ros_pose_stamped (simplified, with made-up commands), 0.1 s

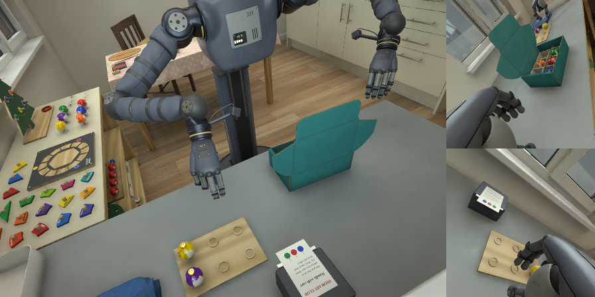R 545 -310 893, 10 -3 -99, 96 -24 10, 32, tips 15 23 124, 23 70 125, 7 71 125, -10 40 66, -21 39 60. L 424 313 905, 11 -14 -98, -63 76 -17, 50, tips 15 -14 124, 22 -80 125, 4 -79 125, -13 -80 121, -28 -82 109. Base. Camera 997 -373 1410, -74 17 -65, 36 92 -17
right_pose: {position: {x: 0.5448, y: -0.3102, z: 0.8933}, orientation: {x: 0.788, y: 0.613, z: 0.029, w: 0.041}}
right_gripper: {position: 0.0322}
right_thumb: {thumb_x: 0.0149, thumb_y: 0.0233, thumb_z: 0.1243}
right_index: {index_x: 0.0233, index_y: 0.0703, index_z: 0.1250}
right_middle: {middle_x: 0.0065, middle_y: 0.0707, middle_z: 0.1251}
right_ring: {ring_x: -0.0098, ring_y: 0.0401, ring_z: 0.0660}
right_little: {little_x: -0.0211, little_y: 0.0392, little_z: 0.0595}
left_pose: {position: {x: 0.4243, y: 0.3128, z: 0.9053}, orientation: {x: -0.338, y: 0.937, z: -0.082, w: 0.028}}
left_gripper: {position: 0.0504}
left_thumb: {thumb_x: 0.0149, thumb_y: -0.0140, thumb_z: 0.1241}
left_index: {index_x: 0.0215, index_y: -0.0797, index_z: 0.1250}
left_middle: {middle_x: 0.0042, middle_y: -0.0792, middle_z: 0.1250}
left_ring: {ring_x: -0.0128, ring_y: -0.0796, ring_z: 0.1213}
left_little: {little_x: -0.0277, little_y: -0.0819, little_z: 0.1089}
base: {forward: 0.0000, left: 0.0000, turn_left: 0.000}

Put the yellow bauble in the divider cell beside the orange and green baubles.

right_pose: {position: {x: 0.5831, y: -0.3751, z: 0.8879}, orientation: {x: 0.801, y: 0.596, z: 0.035, w: 0.050}}
right_gripper: {position: 0.0319}
right_thumb: {thumb_x: 0.0149, thumb_y: 0.0229, thumb_z: 0.1244}
right_index: {index_x: 0.0233, index_y: 0.0702, index_z: 0.1250}
right_middle: {middle_x: 0.0066, middle_y: 0.0708, middle_z: 0.1251}
right_ring: {ring_x: -0.0098, ring_y: 0.0402, ring_z: 0.0659}
right_little: {little_x: -0.0217, little_y: 0.0393, little_z: 0.0590}
left_pose: {position: {x: 0.4243, y: 0.3128, z: 0.9057}, orientation: {x: -0.338, y: 0.937, z: -0.082, w: 0.028}}
left_thumb: {thumb_x: 0.0148, thumb_y: -0.0142, thumb_z: 0.1241}
left_index: {index_x: 0.0215, index_y: -0.0801, index_z: 0.1250}
left_middle: {middle_x: 0.0043, middle_y: -0.0788, middle_z: 0.1250}
left_ring: {ring_x: -0.0128, ring_y: -0.0798, ring_z: 0.1213}
base: {forward: 0.0001, left: 0.0000, turn_left: 0.000}
